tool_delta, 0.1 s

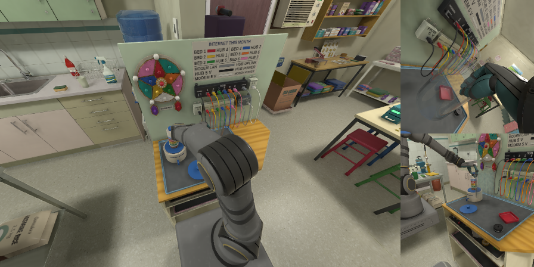R 23 492 513, 26 92 29, 62 -39 68, 0, tips 11 33 105, 16 44 105, 3 46 105. Base. Head -18 44. Camera 765, 0 69 72, 100 0 0

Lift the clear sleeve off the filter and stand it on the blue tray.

R500499564499499505500t504520492i500490496m501493496 B500500500 E501500
